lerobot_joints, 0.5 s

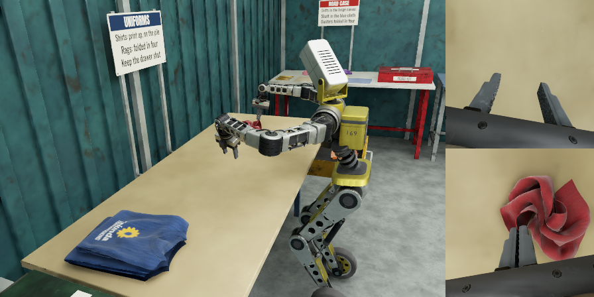R joints 88 54 -83 55 86 -84 -103, 565 -460 911, 17 2 -99, 96 24 17, 2. L joints 96 65 -90 96 112 -80 -76, 460 262 956, 5 -41 -91, -95 26 -17, 56. Torso joints 350. Base. Camera -182 1711 1620, 40 -84 -37, -91 -41 -5
{"right_j1.pos": 87.9, "right_j2.pos": 53.6, "right_j3.pos": -82.6, "right_j4.pos": 55.0, "right_j5.pos": 86.5, "right_j6.pos": -84.2, "right_j7.pos": -102.5, "right_grip.pos": 2, "left_j1.pos": 95.8, "left_j2.pos": 64.5, "left_j3.pos": -89.6, "left_j4.pos": 96.2, "left_j5.pos": 112.2, "left_j6.pos": -79.9, "left_j7.pos": -76.1, "left_grip.pos": 51, "t1.pos": 350.0, "forward.pos": 0.0, "left.pos": 0.0, "turn_left.pos": 0.0}

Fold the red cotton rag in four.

{"right_j1.pos": 91.8, "right_j2.pos": 58.5, "right_j3.pos": -79.3, "right_j4.pos": 66.8, "right_j5.pos": 88.1, "right_j6.pos": -88.0, "right_j7.pos": -93.9, "right_grip.pos": 0, "left_j1.pos": 94.9, "left_j2.pos": 60.8, "left_j3.pos": -89.0, "left_j4.pos": 97.7, "left_j5.pos": 111.6, "left_j6.pos": -76.8, "left_j7.pos": -68.5, "left_grip.pos": 45, "t1.pos": 352.3, "forward.pos": -0.1, "left.pos": 0.0, "turn_left.pos": 0.0}
